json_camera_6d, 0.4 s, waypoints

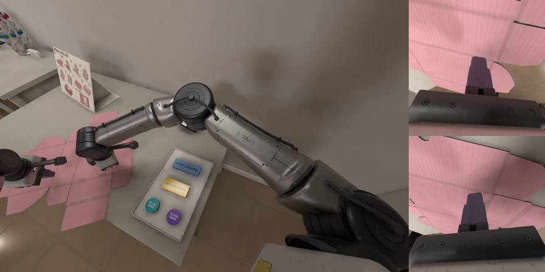R -375 102 548, -26 48 84, 55 79 -28, 0. L -599 147 516, -20 40 89, 17 91 -37, 0. Base. Head -45 55. Camera 565, 0 -58 -82
{"right": {"position": [-0.375, 0.102, 0.548], "rotation": [0.796, -0.387, 0.465, 0.548, 0.788, -0.282], "gripper": 0.000}, "left": {"position": [-0.599, 0.147, 0.516], "rotation": [0.965, -0.081, 0.251, 0.172, 0.913, -0.370], "gripper": 0.000}, "base": [0.000, 0.000, 0.000], "head": [-0.793, 0.953]}

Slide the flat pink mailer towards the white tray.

{"right": {"position": [-0.375, 0.116, 0.568], "rotation": [0.796, -0.387, 0.465, 0.548, 0.788, -0.282], "gripper": 0.001}, "left": {"position": [-0.599, 0.161, 0.536], "rotation": [0.965, -0.080, 0.250, 0.172, 0.913, -0.371], "gripper": 0.000}, "base": [0.000, 0.000, 0.000], "head": [-0.793, 0.953]}
